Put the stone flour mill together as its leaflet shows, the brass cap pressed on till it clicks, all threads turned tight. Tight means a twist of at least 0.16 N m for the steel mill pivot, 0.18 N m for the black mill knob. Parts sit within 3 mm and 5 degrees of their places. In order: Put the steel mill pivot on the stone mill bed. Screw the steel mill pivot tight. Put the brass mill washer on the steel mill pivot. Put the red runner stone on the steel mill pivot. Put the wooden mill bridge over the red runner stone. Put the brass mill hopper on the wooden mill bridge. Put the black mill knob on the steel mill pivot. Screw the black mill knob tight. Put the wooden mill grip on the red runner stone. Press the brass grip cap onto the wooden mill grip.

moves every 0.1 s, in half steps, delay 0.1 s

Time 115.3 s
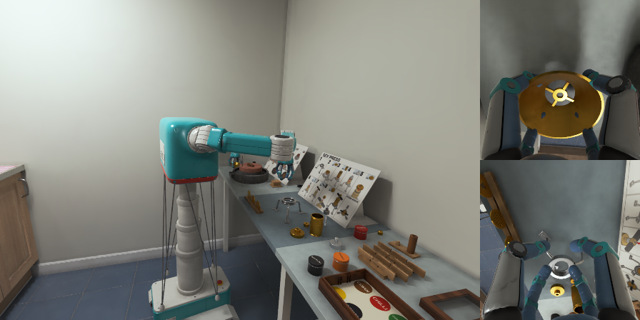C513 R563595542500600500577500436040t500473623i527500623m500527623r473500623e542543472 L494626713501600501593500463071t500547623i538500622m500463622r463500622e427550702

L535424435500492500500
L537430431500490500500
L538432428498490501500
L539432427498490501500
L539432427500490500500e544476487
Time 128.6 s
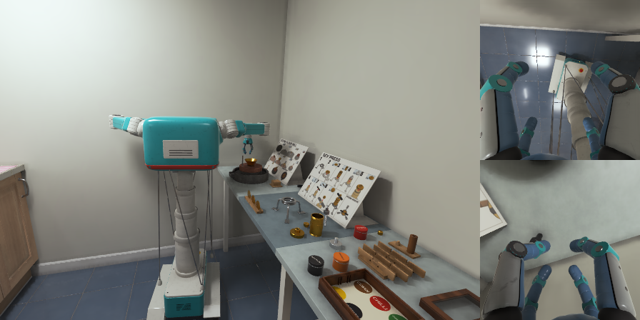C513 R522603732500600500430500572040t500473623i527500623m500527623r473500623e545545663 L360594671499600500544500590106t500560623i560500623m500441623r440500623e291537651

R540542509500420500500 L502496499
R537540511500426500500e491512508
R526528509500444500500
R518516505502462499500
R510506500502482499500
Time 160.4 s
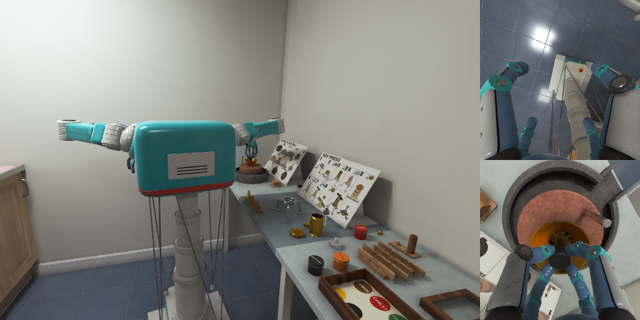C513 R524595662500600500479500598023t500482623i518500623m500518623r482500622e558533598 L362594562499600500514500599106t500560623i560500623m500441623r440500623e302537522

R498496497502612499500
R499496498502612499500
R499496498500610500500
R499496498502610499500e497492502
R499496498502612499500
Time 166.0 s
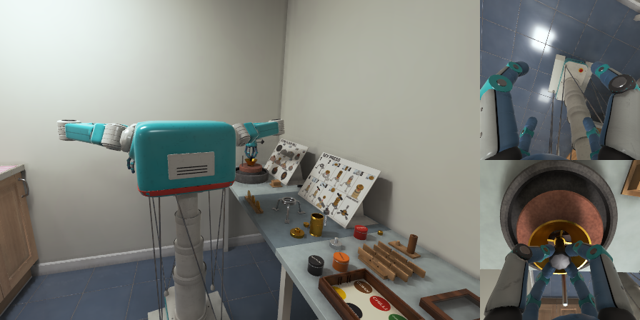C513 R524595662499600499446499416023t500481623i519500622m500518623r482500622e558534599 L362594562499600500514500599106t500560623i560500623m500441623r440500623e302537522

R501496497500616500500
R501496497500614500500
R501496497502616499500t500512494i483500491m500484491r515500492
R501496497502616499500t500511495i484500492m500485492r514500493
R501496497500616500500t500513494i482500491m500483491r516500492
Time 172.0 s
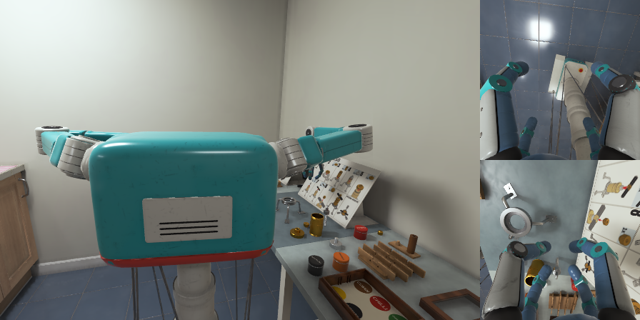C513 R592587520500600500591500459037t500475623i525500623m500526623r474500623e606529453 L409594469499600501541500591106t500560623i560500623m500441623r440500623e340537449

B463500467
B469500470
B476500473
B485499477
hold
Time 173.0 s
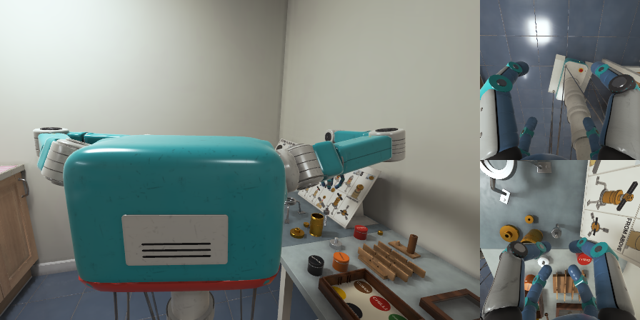C513 R603587492500600499587499452037t500475623i525500623m500526623r474500623e612529420 L416594456499600501548500588106t500560623i560500623m500441623r440500623e347537440

L499500503
hold
hold
hold
R524506481500498500500 B500500500
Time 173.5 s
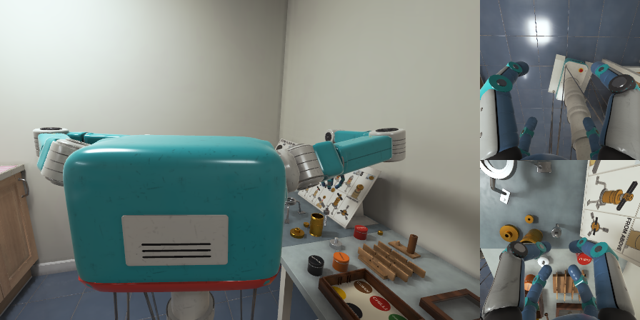C513 R603587492500600499587499452037t500475623i525500623m500526623r474500623e612529421 L416594456499600501548500588106t500560623i560500623m500441623r440500623e347537440

R547514463
R569522445500496500500
R581526437
R585526437500496500500
R585526437500494500500
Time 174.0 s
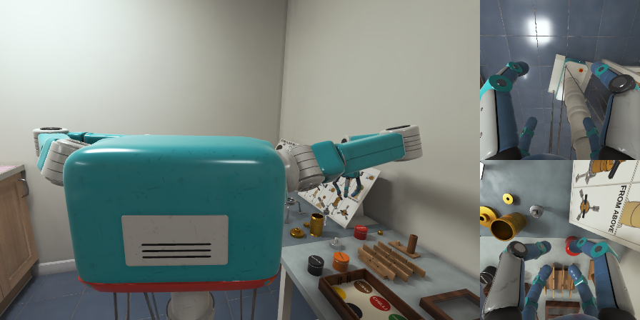C513 R619593480501600499589499454037t500475623i525500623m500526623r474500623e615526411 L416594456499600501548500588106t500560623i560500623m500441623r440500623e347537440

R584526435500494500500
R584528435500494500500
R585528437
R585526437500496500500
R584526435500494500500
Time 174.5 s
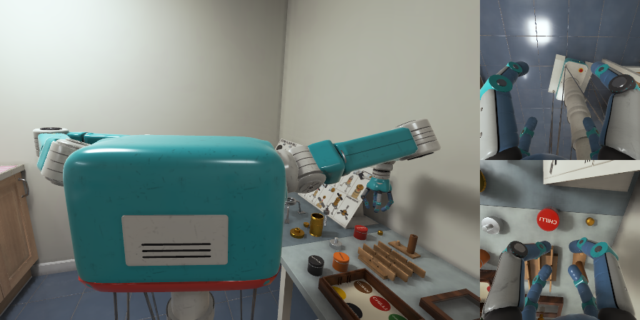C513 R643601464500600499591499458037t500475623i525500623m500526623r474500623e616523401 L416594456499600501548500588106t500560623i560500623m500441623r440500623e347537440

R584528435500494500500
R582526439500496500500
R574524445500496500500
R555518457500496500500
R538510471
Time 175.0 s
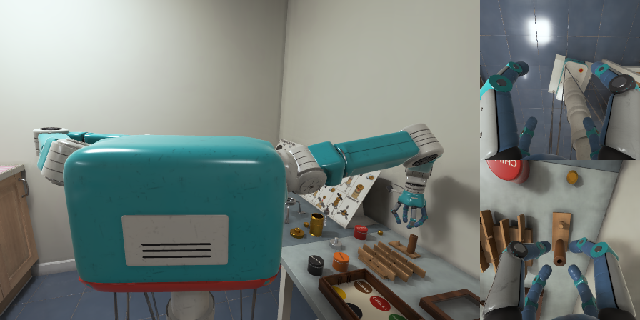C513 R664609448500600499593500462037t500475623i525500623m500526623r474500623e617526400 L416594456499600501548500588106t500560623i560500623m500441623r440500623e347537440

R519504485
hold
hold
hold
hold
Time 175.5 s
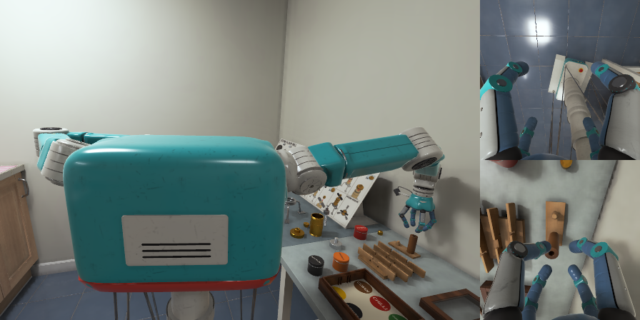C513 R668610445500600499593500463037t500475623i525500623m500526623r474500623e618529401 L416594456499600501548500588106t500560623i560500623m500441623r440500623e347537440

hold
R500498500
hold
hold
R489514488
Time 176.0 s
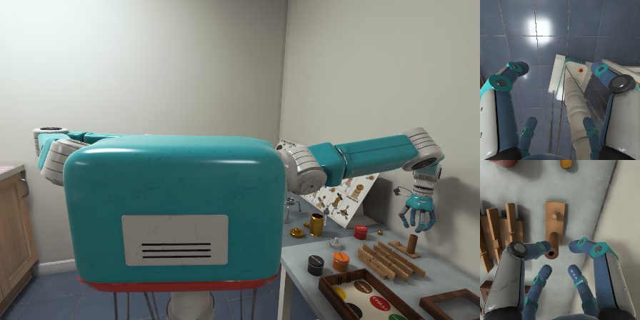C513 R668610445500600499593499463037t500475623i525500623m500526623r474500623e618529401 L416594456499600501548500588106t500560623i560500623m500441623r440500623e347537440

R482532478
R488536482
R497532492t500504500i496500500m500497500r503500500
R500522500t500511500i488500500m500489500r511500500
R500508500t500511500m500489500
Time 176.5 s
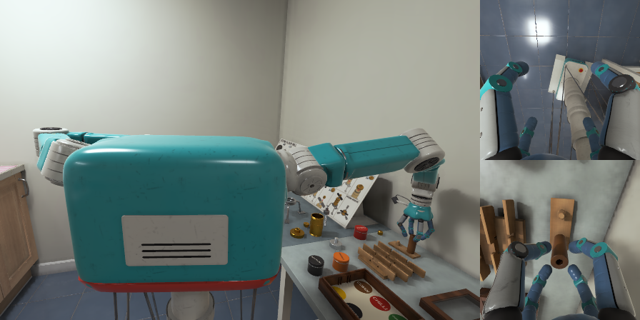C513 R666618442500600499593499463034t500477623i524500623m500524623r476500623e618530400 L416594456499600501548500588106t500560623i560500623m500441623r440500623e347537440

Rt500502499i497500499m500497499r503500499
Rt500505497i491500496m500491496r509500496
Rt500510494i485500491m500484491r515500492
Rt500513494i482500490m500482491r518500491
R499494498
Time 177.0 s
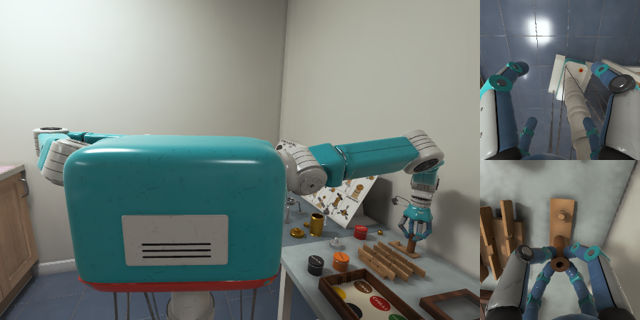C513 R666619442500600499593499463018t500485622i515500622m500516622r484500622e618530400 L416594456499600501548500588106t500560623i560500623m500441623r440500623e347537440

R499474498
R498454501
R488438508500498500500
R473434517
R451438534500498500500
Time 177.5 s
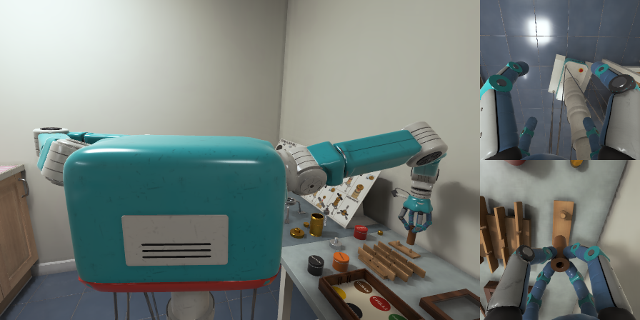C513 R664609444500600499593499464017t500485622i515500622m500516622r484500622e617525398 L416594456499600501548500588106t500560623i560500623m500441623r440500623e347537440

R431450548500498500500
R421458554500498500500
R419462556500496500500
R418462557
R418464557500498500500
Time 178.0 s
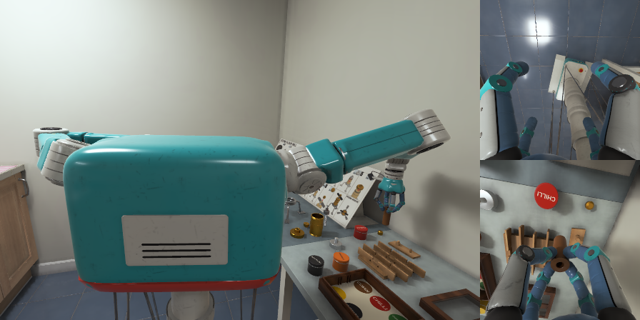C513 R644597457501600499594499466017t500485622i515500622m500516622r484500622e615517395 L416594456499600501548500588106t500560623i560500623m500441623r440500623e347537440

R418464557501496502500
R418464557501496502500
R418464557500496500500
R418464557
R419464556500498500500e498524547
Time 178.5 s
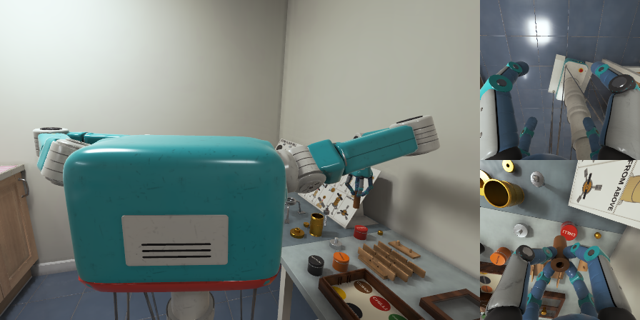C513 R621587473501600499595499469017t500485622i515500622m500516622r484500622e616520400 L416594456499600501548500588106t500560623i560500623m500441623r440500623e347537440

R418464557501496502500e495522552
R418464557e490522560
R419464556500496500500
R419464556
R418464557500498500500
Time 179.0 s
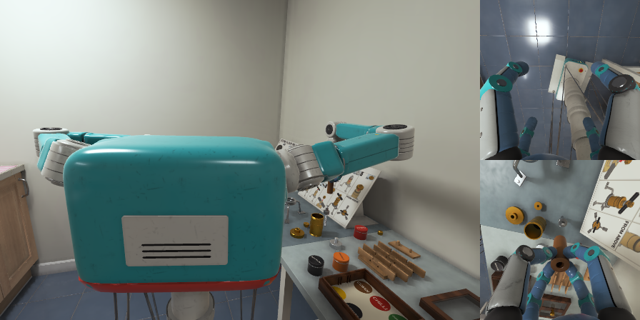C513 R599578488501600500596499472017t500485622i515500622m500516622r484500622e614526415 L416594456499600501548500588106t500560623i560500623m500441623r440500623e347537440

R418464557500496500500
R419464556500496500500
R423466553
R429468549500498500500
R446474535
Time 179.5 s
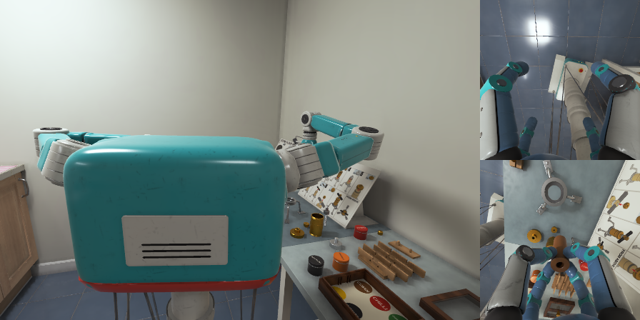C513 R577569503500600499597499474017t500485622i515500622m500516622r484500622e604530436 L416594456499600501548500588106t500560623i560500623m500441623r440500623e347537440

R464482522503498501500
R482490510
R496494501500498500500
hold
R499498498500500500500
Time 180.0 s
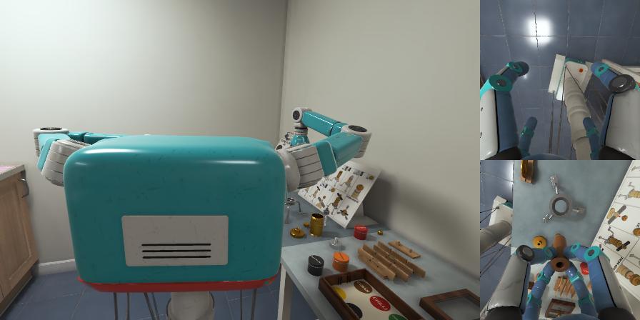C513 R570566508501600499597499476017t500485622i515500622m500516622r484500622e598530443 L416594456499600501548500588106t500560623i560500623m500441623r440500623e347537440

hold
hold
B504500501
B512500503
B520500507
B527500511
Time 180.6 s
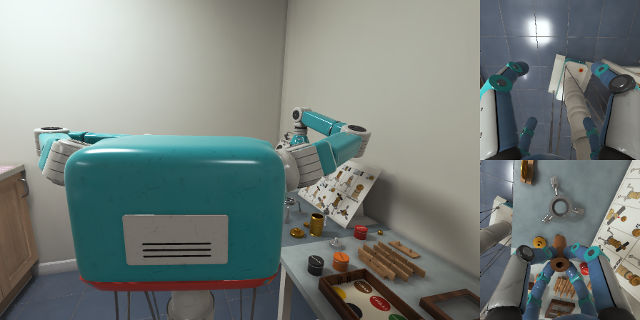C513 R570566510501600500597499476017t500485622i515500622m500516622r484500622e598530446 L416594458499600501548500588106t500560623i560500623m500441623r440500623e347537442

Ri484500492 B534501515
R501496497 B542502517
B549502516
B555503515
B560503516
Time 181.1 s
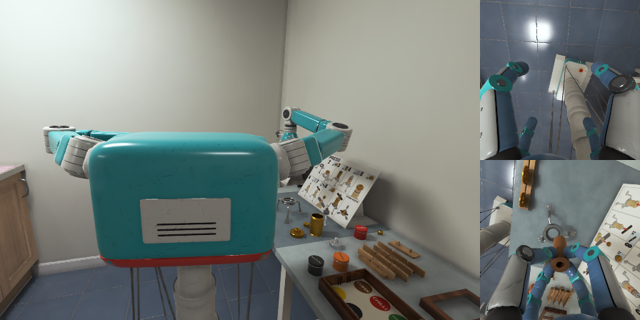C513 R562566535501600500598499481017t500485622i515500622m500516622r484500622e593530472 L411594476499600501544500590106t500560623i560500623m500441623r440500623e343537456

B565503514
B568504513
B570504513
B570504511
B570505510
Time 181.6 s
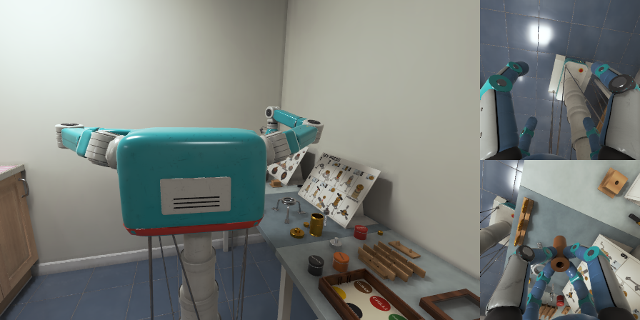C513 R546566578501600500599499489017t500485622i515500622m500516622r484500622e582530518 L401594506499600501536500593106t500560623i560500623m500441623r440500623e334537480

B569505507
B567505502
B564505500
B560505499
B555505497
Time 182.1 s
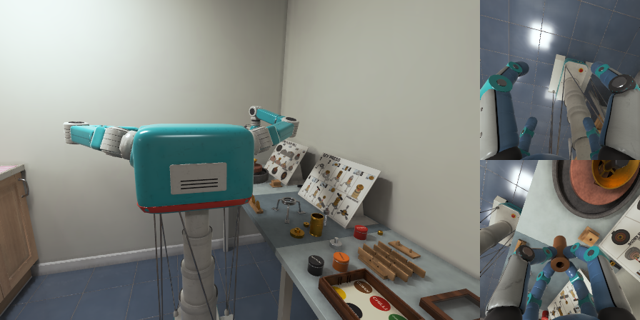C513 R525566622501600499600499498017t500485622i515500622m500516622r484500622e567530565 L387594537499600500527500596106t500560623i560500623m500441623r440500623e323537505

B550505496
B543505494
B537505492
B529505489
B521505487
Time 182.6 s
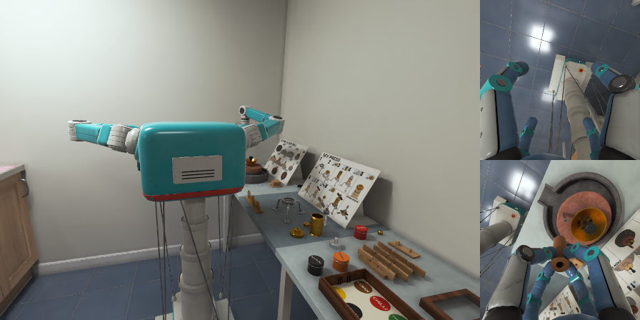C513 R510566650501600500600499504017t500485622i515500622m500516622r484500622e555530595 L377594558499600500522500598106t500560623i560500623m500441623r440500623e315537522

B513505486
hold
hold
hold
hold
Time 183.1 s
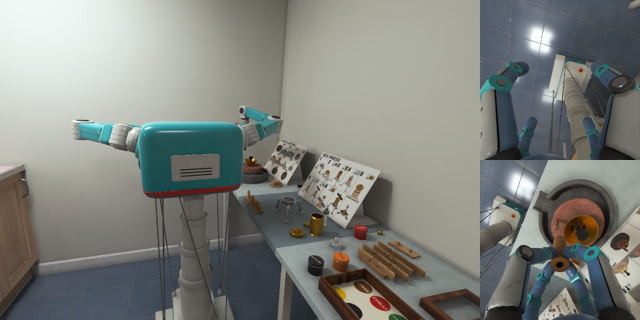C513 R511566654501600500600499502017t500485622i515500622m500516622r484500622e555530599 L376594565499600500524500597106t500560623i560500623m500441623r440500623e313537531

hold
hold
hold
hold
hold
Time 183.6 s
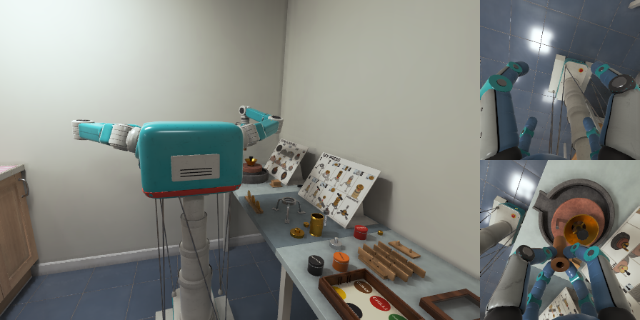C513 R512566654501600500600499502017t500485622i515500622m500516622r484500622e555530599 L376594565499600500524500597106t500560623i560500623m500441623r440500623e313537531

R500500500 B500500500
R492518503
R483536504
R483538507
R486530505
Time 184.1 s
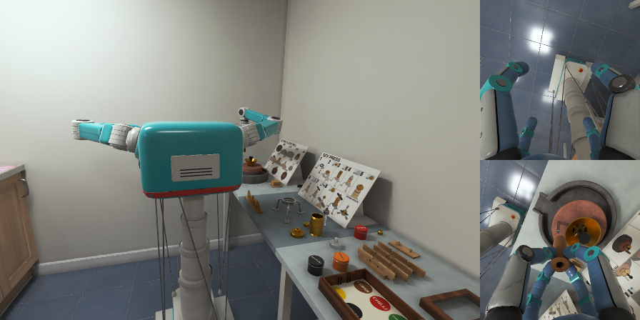C513 R510570655501600500600499501017t500485622i515500622m500516622r484500622e554532600 L376594565499600500524500597106t500560623i560500623m500441623r440500623e313537531

R493518500
R501506497
R503502498
R503504498
R501508497
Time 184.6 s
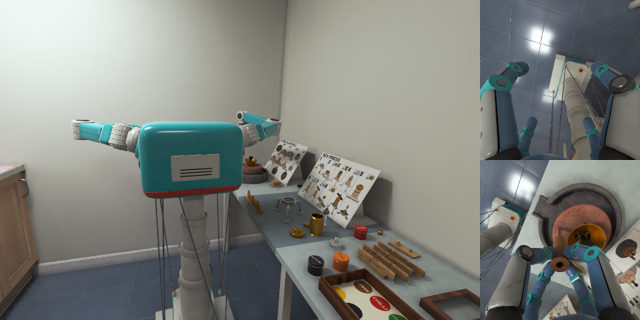C513 R508575656501600500600499502017t500485622i515500622m500516622r484500622e553535600 L376594565499600500524500597106t500560623i560500623m500441623r440500623e313537531

R499512498
hold
hold
hold
hold
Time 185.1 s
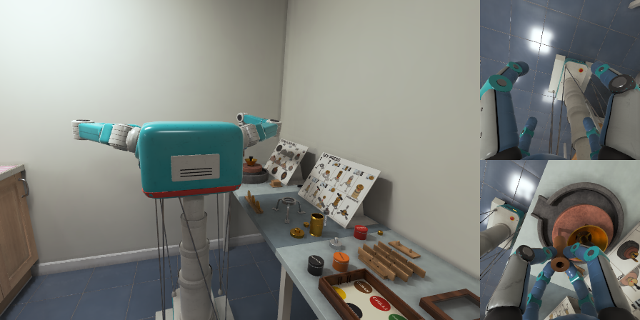C513 R508578656501600500600499501017t500485622i515500622m500516622r484500622e553536600 L376594565499600500524500597106t500560623i560500623m500441623r440500623e313537531

hold
R501496497
hold
hold
R502512496t500512493m501484492
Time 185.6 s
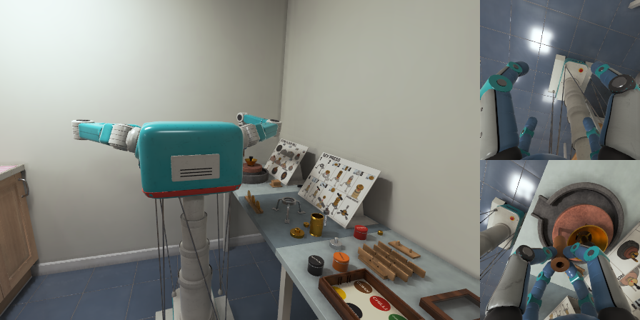C513 R508578655501600500600499502017t500485622i515500622m500516622r484500622e553536600 L376594565499600500524500597106t500560623i560500623m500441623r440500623e313537531

R502526496
R502536496
R501542497
R501548497
R502550499
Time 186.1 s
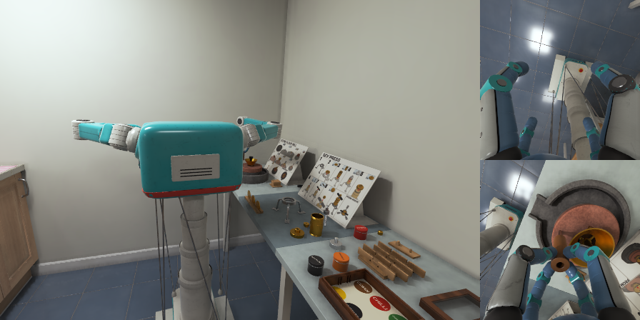C513 R508586655501600500600499501017t500486621i515500622m500516622r484500622e554539600 L376594565499600500524500597106t500560623i560500623m500441623r440500623e313537531

R501542497
R501530497
R501514497
R502502499
hold
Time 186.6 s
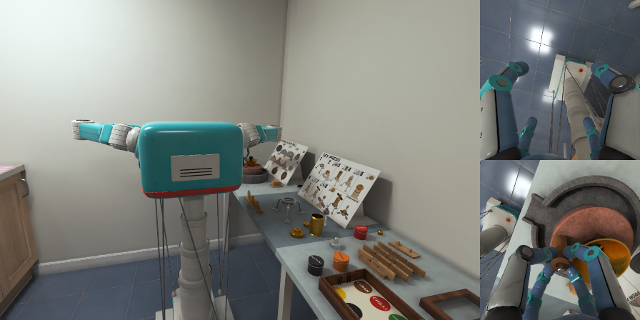C513 R508596655501600500600499501017t500486621i515500622m500516622r484500622e555544599 L376594565499600500524500597106t500560623i560500623m500441623r440500623e313537531

hold
R509498482
R521498466
R532498458
R539496461
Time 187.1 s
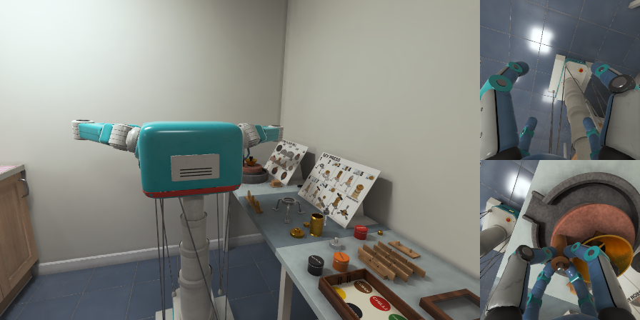C513 R510596653500600500600500502017t500485622i516500622m500516622r485500621e558543597 L376594565499600500524500597106t500560623i560500623m500441623r440500623e313537531

R540496470
R543498478t500512494i483501491m501484492r515501492e532480473
R546498483i483501491m501485492r515501492e530484472
R551496486i483501491m501485492r515501491e526486477
R553496495i484501491m501485492r515501491
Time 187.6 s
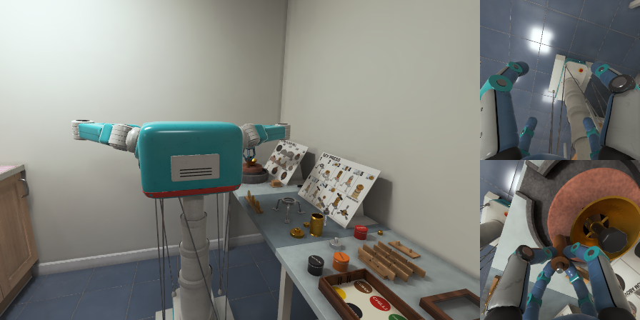C513 R520596646500600500600500502017t500485622i515500622m500515622r485500622e567540590 L376594565499600500524500597106t500560623i560500623m500441623r440500623e313537531

R550496502i484501491m502485492r515501491
R548496510i484501491m502485492r516501491
R547496516m502485492r516501491
R545496523i484501492m502485492r516501491
R539498529i484501492m502485492r516501491
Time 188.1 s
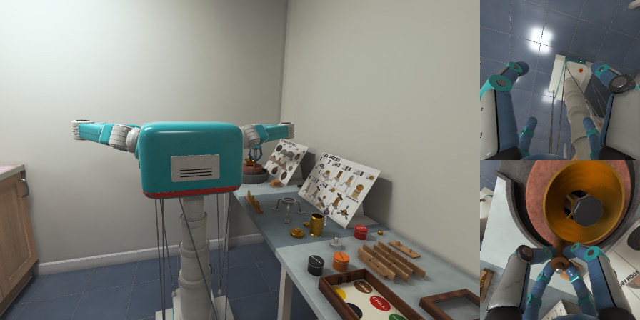C513 R531596647500600500600500502017t500485622i515500622m500515622r484500622e571538586 L376594565499600501524500597106t500560623i560500623m500441623r440500623e313537531

R534498535i484501492m502485492r516501491
R530496540i485501492m502485492r516501491
R523496545i485501492m502485492r517501491
R515496546i485501492m502485492r517501491
R508496548i485501492m502485492r517501491
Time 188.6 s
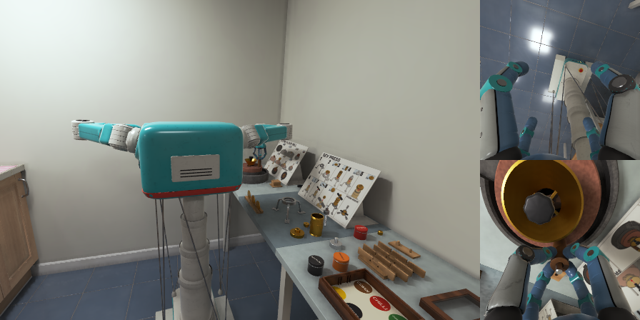C513 R539596656500600499600500502017t500485622i515500622m500516622r484500622e567540589 L376594564499600500524500597106t500560623i560500623m500441623r440500623e313537531

R501496548i485501492m502484492r517501491
R495496545i485501492m502484492r517501491
R492496537i485501492m501484492r517501491
R491496523i485501492m501484491
Ri485501492m501484491
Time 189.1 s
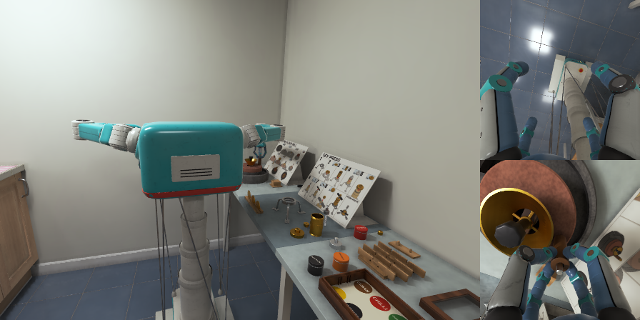C513 R540596667501600499600499501017t500486622i515500622m500516622r484500622e558542597 L376594565499600500524500597106t500560623i560500623m500441623r440500623e313537531

Ri485501492m501484491r517501490
R496496505i485501492m501484491r517501490
Rt500509495i489501494m501487494r513501493
R497496499t500503498i496500498m500496498r505500498
R499496496501502502500t500499500i501500500m500501500r499500500
R501496494t500498500i502500500m500502500r498500500
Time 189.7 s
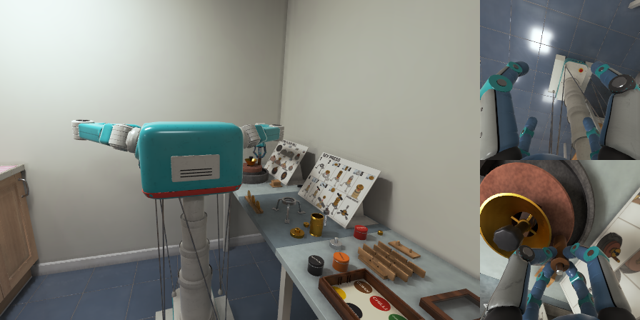C513 R540596667501600499600499501018t500485622i515500622m500516622r484500622e558543597 L376594565499600500524500597106t500560623i560500623m500441623r440500623e313537531

R501496494500498500500t500497500i503500500m500503500r497500500
R501496497500498500500t500496500i503500500m500504500r496500500
R502494499500502500500t500494500i507500500m500505500r495500500
R500480500t500495501r495500501
R501464497t500496501m500503501
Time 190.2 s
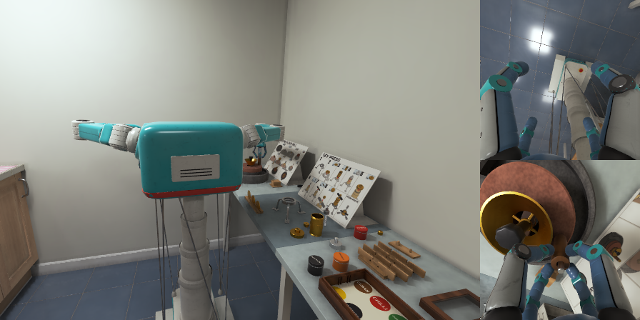C513 R540596667500600499600500501028t500480622i520500622m500521622r479500622e558542597 L376594565499600500524500597106t500560623i560500623m500441623r440500623e313537531

R501454497i502500501m500502501
R501450497
R500458500m500501500
R500472500
R499486498
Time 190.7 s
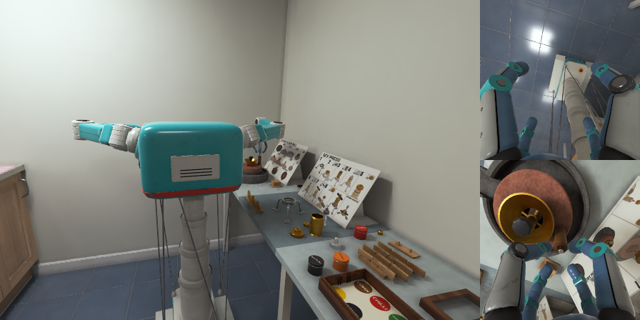C513 R540585667500600500600500500035t500476623i524500623m500524623r476500623e558538597 L376594565499600500524500597106t500560623i560500623m500441623r440500623e313537531

R501494497
hold
hold
hold
B494500497
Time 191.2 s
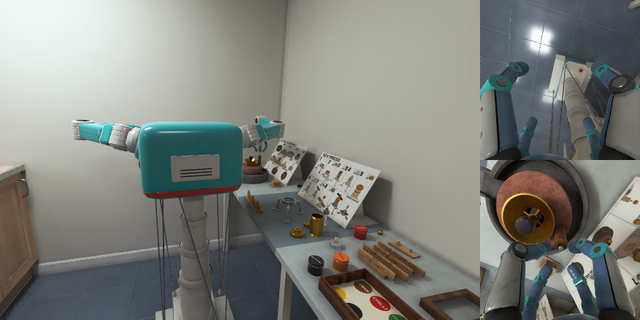C513 R540584667500600500600500500035t500476623i524500623m500525623r476500623e558537597 L376594565499600500524500597106t500560623i560500623m500441623r440500623e313537531

B484500492
B474500485
B464500480
B455500474
R502496496 B447500468
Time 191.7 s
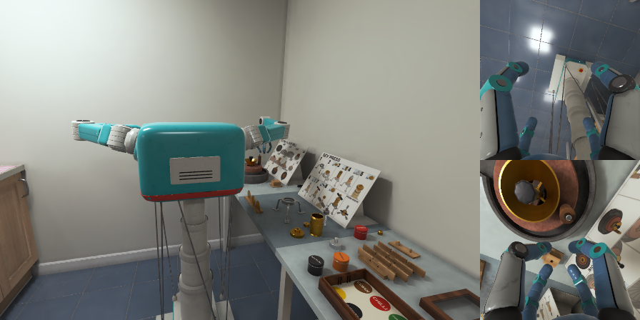C513 R548584653501600499600499497035t500476623i524500623m500525623r476500623e564537582 L381594557499600500528500596106t500560623i560500623m500441623r440500623e317537525

L502496496 B441499463
B437499459
R501498497 B434499453
L500498500 B434499450
B436499448
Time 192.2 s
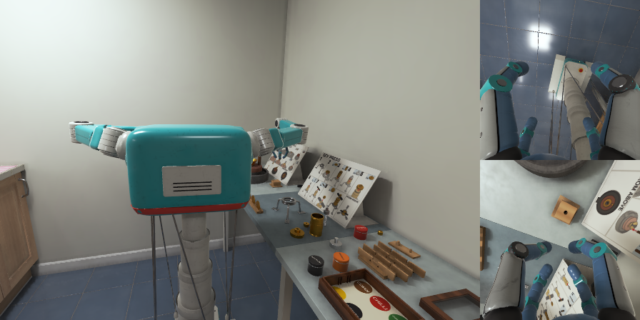C513 R570584611500600499599500487035t500476623i524500623m500525623r476500623e579537539 L394594532499600500537500593106t500560623i560500623m500441623r440500623e327537507

B438499446
B444499448
B452498450
B461498455
B470498459
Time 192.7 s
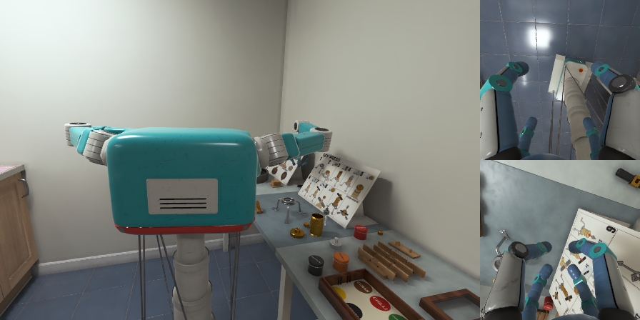C513 R588583566500600500597500477035t500476623i524500623m500525623r476500623e589538495 L405594506499600501547500589106t500560623i560500623m500441623r440500623e335537489

B481497466
hold
R499500506
R497500507 L499500503
hold
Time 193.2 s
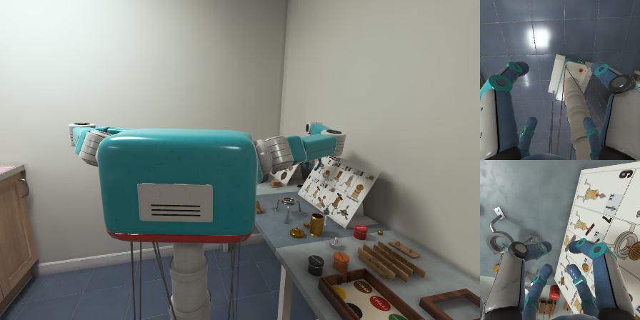C513 R598584549500600499595500470035t500476623i524500623m500525623r476500623e594538477 L410594502499600501553500585106t500560623i560500623m500441623r440500623e340537489

hold
hold
hold
hold
hold
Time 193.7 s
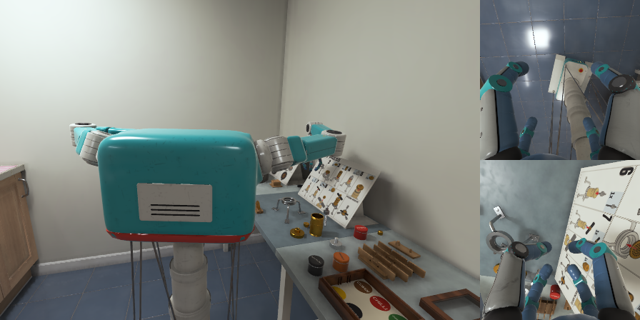C513 R598584548500600499595500469035t500476623i524500623m500525623r476500623e594538476 L411594502499600501553500585106t500560623i560500623m500441623r440500623e340537490

hold
R517490476500492500500i499500500 B500500500
R538482452500484500500t500504499i493500498m500494498r506500498
R556474430500478500500t500502500i498500500m500498500r501500500
R564470420500472500500t500504499i493500498m500493498r507500498
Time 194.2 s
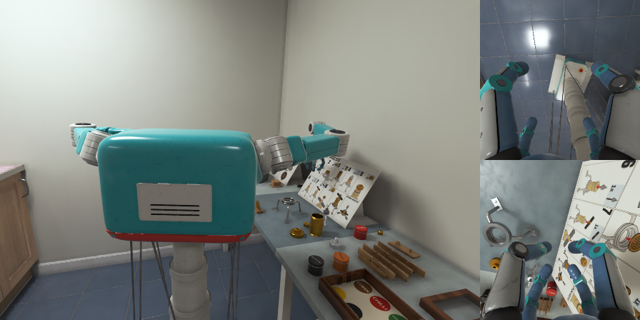C513 R602582543501600499597499475034t500477623i523500623m500524623r477500623e597536471 L410594502499600500553500585106t500560623i560500623m500441623r440500623e340537489

R567468417500470500500t500499501i502500501m500501501r499500501
R567468417501470502500r498500501
R568468415499472503500
R568468415498472501500
R569470416500470500500
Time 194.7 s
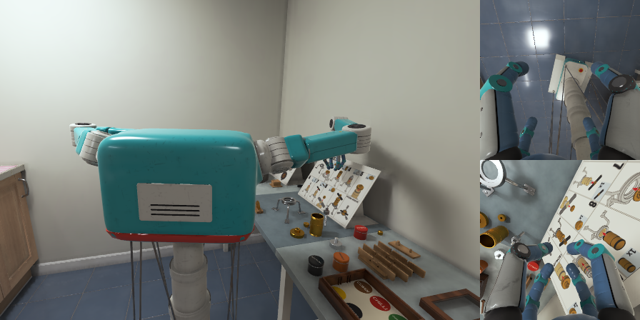C513 R620575522500600500600500501031t500477623i522500623m500522623r478500623e605529451 L411594502499600501553500585106t500560623i560500623m500441623r440500623e340537490

R567470417500470500500
R568470415500470500500
R568472415500470500500
R569484416498470501500
R569498416498468501500
